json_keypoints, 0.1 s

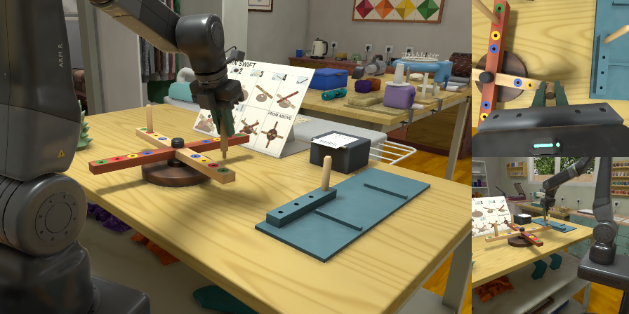R 500 -111 1150, 33 -9 -94, -24 -97 1, 16. Base. Camera -309 -486 1399, 87 37 -33, 40 -92 2
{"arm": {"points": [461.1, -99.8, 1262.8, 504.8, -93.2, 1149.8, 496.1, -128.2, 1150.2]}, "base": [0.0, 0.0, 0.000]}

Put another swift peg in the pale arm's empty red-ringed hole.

{"arm": {"points": [457.1, -77.3, 1255.6, 499.7, -72.5, 1142.6, 493.8, -99.9, 1142.7]}, "base": [-0.2, -0.1, 0.000]}
